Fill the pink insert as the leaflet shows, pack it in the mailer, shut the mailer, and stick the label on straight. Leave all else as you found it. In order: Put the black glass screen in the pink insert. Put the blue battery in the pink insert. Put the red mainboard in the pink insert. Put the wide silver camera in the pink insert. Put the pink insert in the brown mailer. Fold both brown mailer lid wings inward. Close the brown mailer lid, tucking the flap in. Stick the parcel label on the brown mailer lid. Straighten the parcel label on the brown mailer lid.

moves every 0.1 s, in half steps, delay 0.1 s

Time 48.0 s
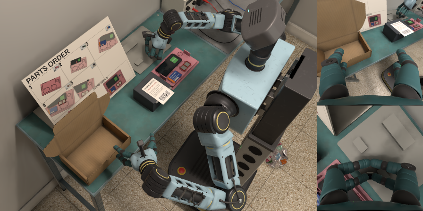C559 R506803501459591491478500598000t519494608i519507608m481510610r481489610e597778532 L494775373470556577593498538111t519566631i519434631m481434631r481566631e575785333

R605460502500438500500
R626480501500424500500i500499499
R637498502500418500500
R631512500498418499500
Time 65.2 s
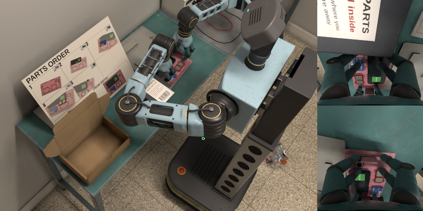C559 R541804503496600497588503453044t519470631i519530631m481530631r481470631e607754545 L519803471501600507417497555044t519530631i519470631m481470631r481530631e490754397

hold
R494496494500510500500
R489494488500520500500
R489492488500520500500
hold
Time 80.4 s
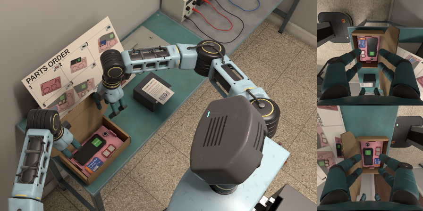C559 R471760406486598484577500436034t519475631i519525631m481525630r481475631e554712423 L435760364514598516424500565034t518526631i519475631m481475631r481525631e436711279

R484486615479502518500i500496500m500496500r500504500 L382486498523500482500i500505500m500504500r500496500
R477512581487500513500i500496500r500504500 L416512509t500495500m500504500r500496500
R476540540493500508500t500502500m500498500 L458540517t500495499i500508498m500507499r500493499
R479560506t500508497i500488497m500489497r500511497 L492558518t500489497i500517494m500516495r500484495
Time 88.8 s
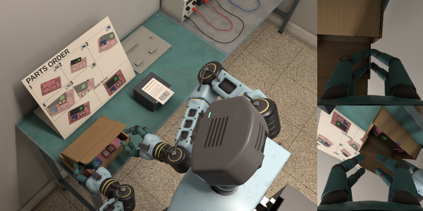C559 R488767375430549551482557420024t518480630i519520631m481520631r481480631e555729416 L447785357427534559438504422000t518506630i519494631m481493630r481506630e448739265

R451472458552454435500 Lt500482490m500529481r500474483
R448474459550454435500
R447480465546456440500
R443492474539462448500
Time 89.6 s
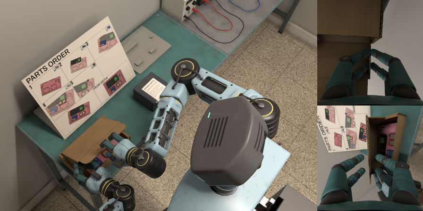C559 R471764367442564550549577458024t518480630i519520631m481520631r481480631e534719408 L447785357427535559438504422000t518506630i519494631m481493630r481506630e448739265

R492508506
R499502502499500502500
hold
hold
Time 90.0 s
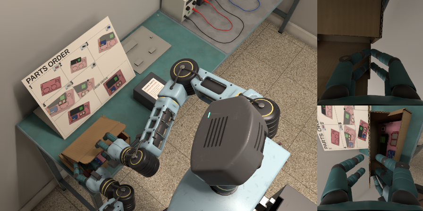C559 R469766368442564549549577459024t518480630i519520631m481520631r481480631e534719408 L447785357427535559438503422000t518506630i519494631m481493630r481506630e448739265

Rt500504501i500496501m500494500r500504501 Lt500486493i500523486m500523486r500480488
Lt500495498i500508496m500508496r500493497
Rt500504500i500496500r500504500 Lt500501500i500499500m500499500r500501500
Rt500505500i500495500m500494500r500506500 Lt500503500i500497500m500497500r500503500
Rt500506500i500494500m500494500r500506500 Lt500505500i500495500m500495500r500505500
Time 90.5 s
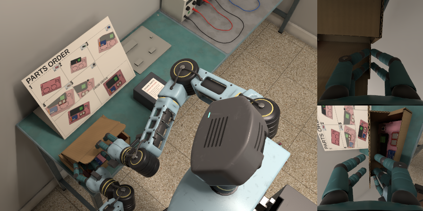C559 R469766368441564549549577458017t518483631i519516631m481515631r481484631e534719408 L447785357427535559438504422000t518508631i519492631m481492631r481508631e448739265

Lt500517500i500481500m500483500r500518500
Rt500505500i500495500m500494500r500501500 Lt500531499i500471500m500471500r500529500
Rt500500499i500494500m500494500 Lt500532499i500472500m500472500r500528500
Lt500518500m500481500
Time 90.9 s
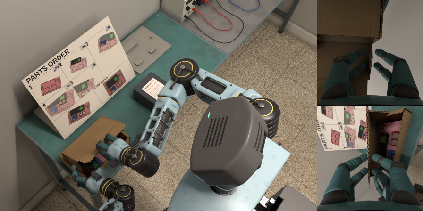C559 R469766368441564549549577458005t518489632i519510631m481509631r481488632e534719408 L447785357427535559438504422041t518531631i519473632m481473631r481527631e448739265

Rt500499500i500495500m500496500 Lt500505500r500510500
Rt500507498i500493496m500492496r500510496
Rt500513495i500485491m500484491r500519491 Li500498500
Rt500518492i500480487m500478486r500525487 L505498498
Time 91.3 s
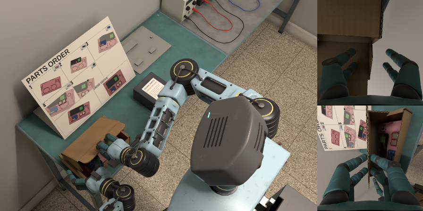C559 R469766368441564549549577458000t518489631i519505630m481504631r481489631e534719408 L447785357427535559438504422065t518542631i519460631m481460631r481540631e448739265

Rt500516492 L522490486
Rt500515493r500522489 L534482469e498496487
L529472446500506494500e488476456
L509466429498514487500e477444418
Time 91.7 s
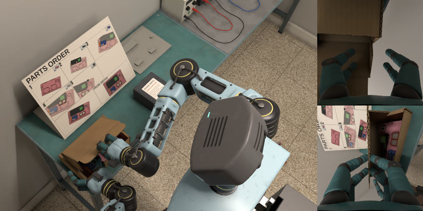C559 R469766368441564549549577459000t518491630i519504630m481504631r481491630e534719408 L450784354427535559438504422066t518541631i519459631m481460631r481541631e448738262

L471462418494524475500
L438460422491534465500
L422458456486544453500
L422456499487550445500
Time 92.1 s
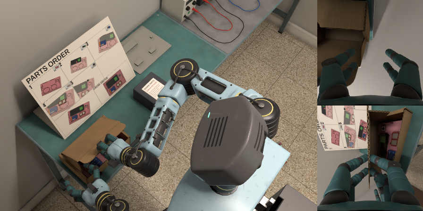C559 R469766368441564549549577459000t518491630i519504630m481504631r481491631e534719408 L446779342441546566429510430066t518541631i519459631m481459631r481541631e444721242

L434454539490552444500
L446454564493548447500e477420511
L455454576495544452500
L462458574495538460500
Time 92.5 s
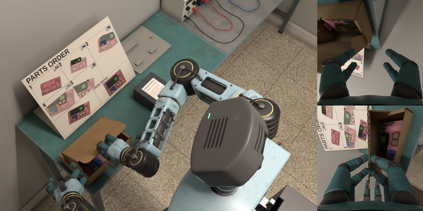C559 R469766367441564550549577459000t518491630i519504630m481504631r481491631e534719408 L436775347477565573418528449066t518541631i519459631m481459631r481541631e442707239

L465464566495530466500e461428582
L465470560495526473500e471456572
L467474559496524473500e479488569
L475486572496528469500
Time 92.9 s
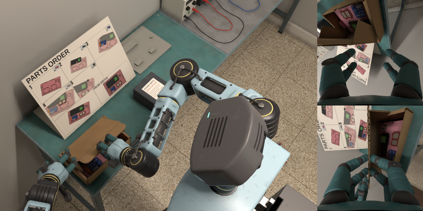C559 R469766367442564550549577459000t518491630i519504630m481504631r481491631e534718408 L432771356500569572417541461065t518541631i519460631m481459631r481541631e438699248

L487498595494536462500
L505518614495538460500
L526538621496534463500
L540554617496526469500
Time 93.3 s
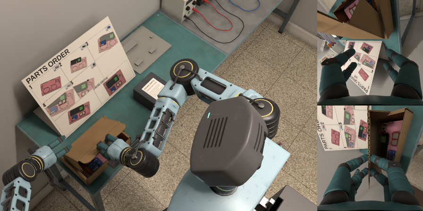C559 R469766367442564550549577459000t518491630i519504630m481504631r481491631e534719408 L428771372528570566421556475066t518541631i519459631m481459631r481541631e435708270

L544566612496522473500
L542568593496518480500
L537570565498512487500
Ri500482489m500479486r500522488 L531564532498506493500
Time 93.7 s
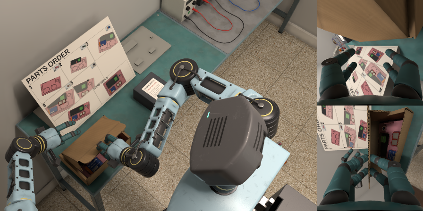C559 R469766368442564550549577458000t518491630i519504630m481504631r481491631e534719408 L435781389547565560428567484066t518541631i519459631m481459631r481541631e442719293

L523554506
L517536493
L511520493
L506508496
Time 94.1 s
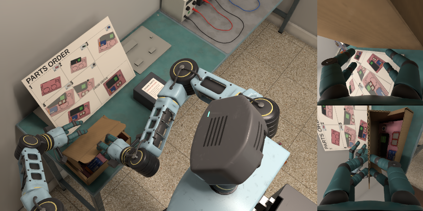C559 R469766368442564550549577459000t518491630i519504630m481504630r481491631e534719408 L438789391550564558429569485066t518541631i519459631m481459631r481541631e446724296

hold
hold
hold
R505508498512500515500
R508516494524500527500
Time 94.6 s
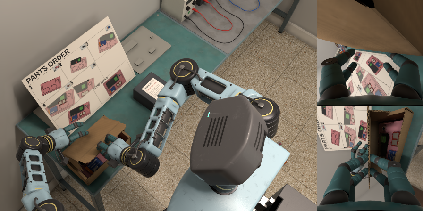C559 R469766368441564550549577459000t518491630i519504630m481504630r481491631e534719408 L439790391549564558429569484066t518541631i519459631m481459631r481541631e446724296

R511524493536500542500 L503498497
R508528494541500548500
R506530496542500550500
R503530497543500553500i500483491m500480488
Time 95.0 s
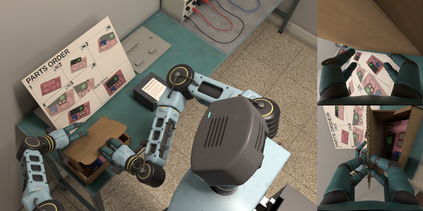C559 R470768367431541559531591474000t518491630i519504629m481504630r481490631e530723402 L439790390549564559429568484066t518542631i519459631m481459631r481541631e446724296

R500530500543500553500e494560449
R496530505543500553500e518582453 L504500499t501498501
R493536508544500551500e533592454
R489544513543498548500t500517491i500486492m500482489r500523487e536586451
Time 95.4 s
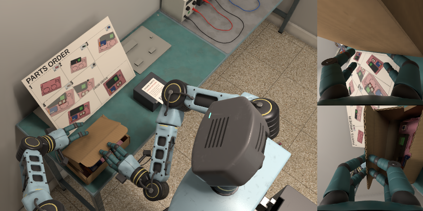C559 R470772366424505565504600497000t518489631i519502629m481503629r481489631e531734394 L438789390549565559428568485068t518544631i519459631m481459631r481541631e446724296

R483550518533498539500t500516492i500484490m500481489e533574452 Lt501495500
R478550520523498527500e531558460 Lt502494500
R482538517512498515500e524538474 L508504496t502493500
Ri500481488m500479487r500522488
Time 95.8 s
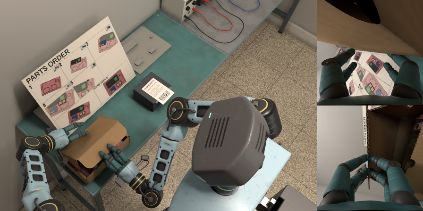C559 R468778368426477563483597514000t518490630i519504629m481504630r481490630e536744387 L438789390549565559428568485067t518543631i519459631m481459631r481541631e446724296

R496510505502500501500 Lt501494500
Rt500514495i500479487m500477485r500521490 L508500496t501494500
hold
Lt501494500
